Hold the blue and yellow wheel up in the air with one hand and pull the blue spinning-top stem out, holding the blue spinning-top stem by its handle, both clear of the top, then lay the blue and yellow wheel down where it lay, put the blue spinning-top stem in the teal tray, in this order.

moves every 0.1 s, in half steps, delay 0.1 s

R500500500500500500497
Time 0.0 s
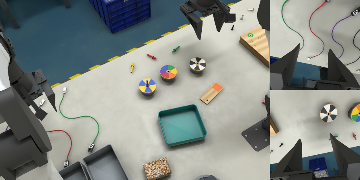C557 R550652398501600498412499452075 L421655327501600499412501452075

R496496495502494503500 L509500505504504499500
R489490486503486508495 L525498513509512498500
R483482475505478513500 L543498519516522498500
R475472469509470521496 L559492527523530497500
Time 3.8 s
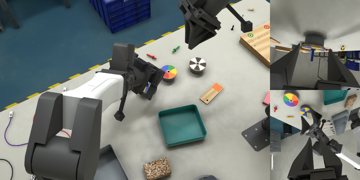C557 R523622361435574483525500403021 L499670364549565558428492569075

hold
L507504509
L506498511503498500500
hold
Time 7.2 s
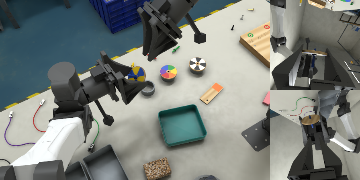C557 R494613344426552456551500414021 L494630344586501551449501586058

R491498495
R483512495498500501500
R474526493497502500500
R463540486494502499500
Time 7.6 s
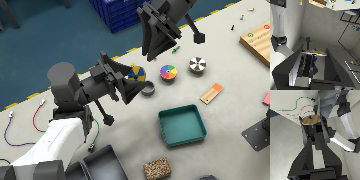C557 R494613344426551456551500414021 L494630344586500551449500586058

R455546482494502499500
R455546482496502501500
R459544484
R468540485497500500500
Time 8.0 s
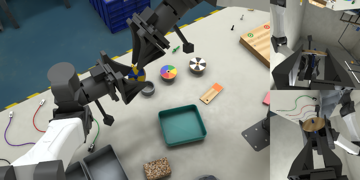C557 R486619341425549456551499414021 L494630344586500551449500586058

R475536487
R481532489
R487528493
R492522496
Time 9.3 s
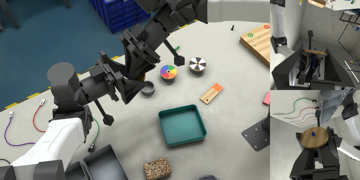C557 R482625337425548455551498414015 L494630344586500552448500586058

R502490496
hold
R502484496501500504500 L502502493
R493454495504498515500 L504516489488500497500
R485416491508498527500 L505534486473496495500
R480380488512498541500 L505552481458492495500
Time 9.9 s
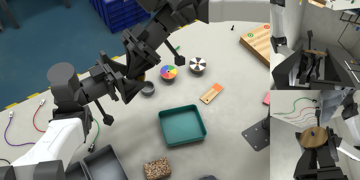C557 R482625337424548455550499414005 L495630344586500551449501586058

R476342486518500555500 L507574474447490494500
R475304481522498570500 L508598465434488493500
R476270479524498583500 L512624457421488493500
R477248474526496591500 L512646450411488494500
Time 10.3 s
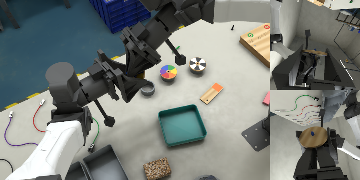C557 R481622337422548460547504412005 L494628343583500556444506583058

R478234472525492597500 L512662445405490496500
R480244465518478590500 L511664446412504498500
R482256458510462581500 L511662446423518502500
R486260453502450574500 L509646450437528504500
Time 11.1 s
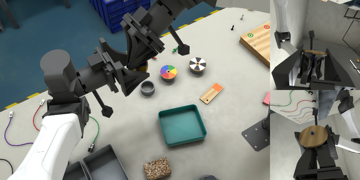C557 R483612336425546453553499415005 L496619343589498546454496589058

R483288455517478586500 L501676456403488492500
R481276459526490594500 L500684452390474490500
R486268463529500599500 L502690448386472490500
R506316475525512577500 L506642452408472493500
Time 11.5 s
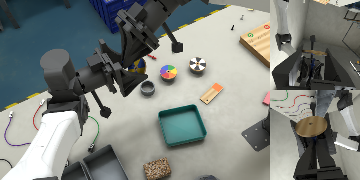C557 R479604335421538451555509417005 L496627342587504549451508587058

R504412489512520544500 L501558476449474500500
R489490499501516514500 L501516492477482500500
R484528502
hold
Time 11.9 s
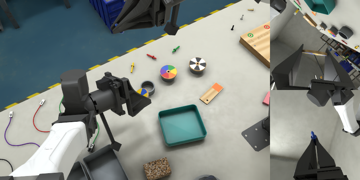C557 R481575332408509463538540416005 L496646336580524555440543568058

hold
R514528505500502490500 L505510509499500508500
R536546510501506482500 L507522525500500520500
R558572513502508473500 L509530544502502529500
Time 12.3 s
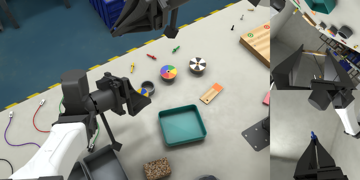C557 R480579333407511465537538415005 L496646336579526556439543566058

R571584516503510468500 L509534557503502536500
R578590515503512465500 L510538561504502540500
R578590515503512465500 L511540560505502542500
R578594515503510465500 L512542557505502542500
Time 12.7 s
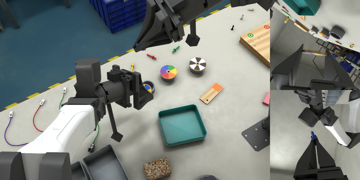C557 R491594335410530469539531413005 L498652345572541556432529567058

R576596516502510463500 L512544557503502543500
R577598514502510463500 L512544557503504543500
R577596514503510462500 L510544555504504540500
R578596512503510462500 L507544548503502536500
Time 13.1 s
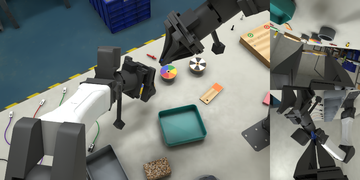C557 R503608337416547474540523411005 L499659354561555556428510568058

R578594515503510462500 L505544539503502530500
R580594514502510463500 L503546526
R579594517502510463500 L500548516
R580594514503510462500 L500540510
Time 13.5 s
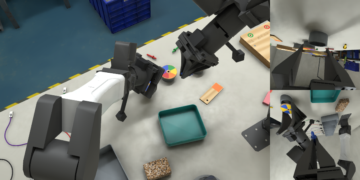C557 R518628339430568480539513409005 L500668362549566557428493570058

R578594512503510462500 L502530506501500502500
R578594512503508462500 L500524500
R577594514502508463500
R567580511501506469500 L496518495
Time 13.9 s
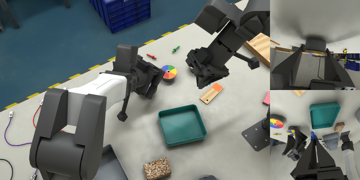C557 R532645341447583484535504407005 L501672364549565558429492570058

R552564508500506474500
R532540505501504482500
hold
R508512504
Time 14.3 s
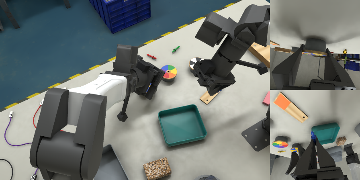C557 R541656342459590486532500405005 L500672364549565558429492570058

hold
L496516495497500502516
hold
hold
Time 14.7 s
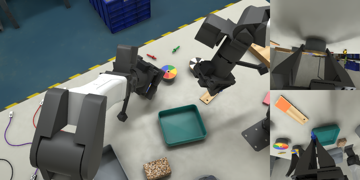C557 R542657342461591486532499405005 L500672364549565558428492569067

hold
L496512495
L491486489498500501500
R501506502 L484456482500500500500
R489510489 L466430473
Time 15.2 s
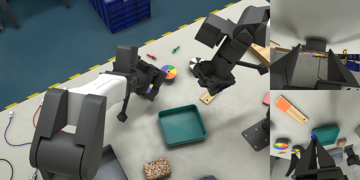C557 R542657342461591486532499405005 L500671363549566557428493569074

R467512475504502499500 L450414468
R442510459507502502500 L435410469504502499500
R425508450508504507500 L434414471504502499500
R421510445507504505500 L443430476
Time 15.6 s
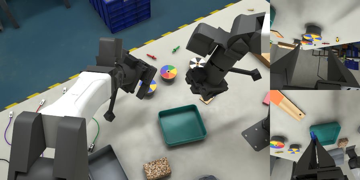C557 R536658338461591488531501405005 L492659359549566558428492569074

R420510443507504505500 L458444482
R425514447508504504500 L477462490
R433520453508502504500 L489472496
R458536466506502501500
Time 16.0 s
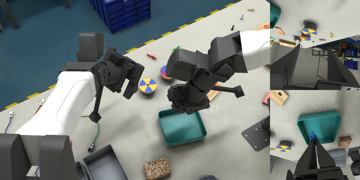C557 R521662327459591494529507405005 L483651354549566557428493569074

R480550478502502499500
R493556488
R501560494
R503552498
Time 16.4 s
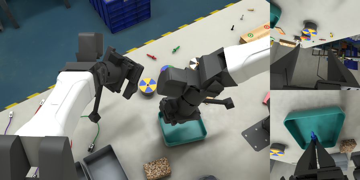C557 R517670323458591495528508404005 L483651354549566557428493569074

R503540498
R503524498
hold
hold
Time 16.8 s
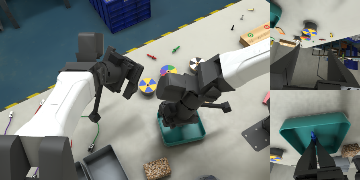C557 R516674323457590495528508404005 L483651354549566557428493569074

R504508499500500497500
R502496499502500499510
R500494497
R500494497
hold
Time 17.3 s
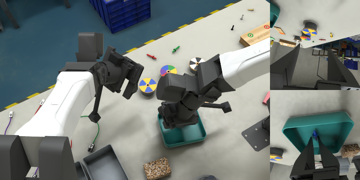C557 R516673323458591496529509405015 L483651354549566557428493569074

R498490497498500501507
R495468497500500503500
R496444498498500504511
R502416503
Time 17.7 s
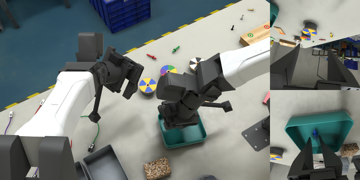C557 R517671323458591496529509405032 L483651354549566557428493569074

R515402509498500504512
R535402518
R549414527500500503505
R551430526
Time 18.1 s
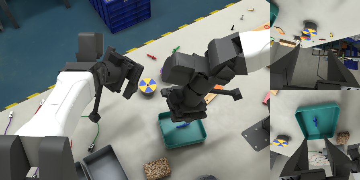C557 R521655325457590495528508404050 L483651354549566557428493569074

R539448520
R523466513
hold
hold
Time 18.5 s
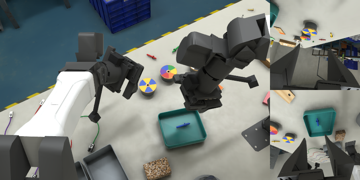C557 R527648329457590495528508404050 L483651354549566557428493569074

hold
hold
hold
hold
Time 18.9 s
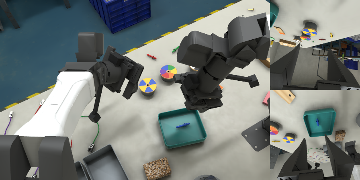C557 R527648329457590495528508404050 L483651354549566557428493569074

hold
hold
hold
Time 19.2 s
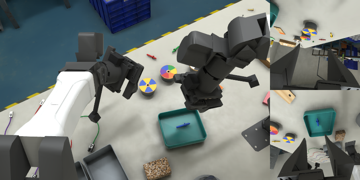C557 R527648329457590495528508404050 L483651354549566557428493569074

hold
hold
hold
hold
hold
hold
hold
hold
hold
hold
hold
hold
hold
hold
hold
hold
hold
hold
hold
hold
hold
hold
hold
hold
hold
hold
hold
hold
hold
hold
hold
hold
hold
hold
hold
hold
hold
hold
hold
hold
hold
hold
hold
hold
hold
hold
L500484503
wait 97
done
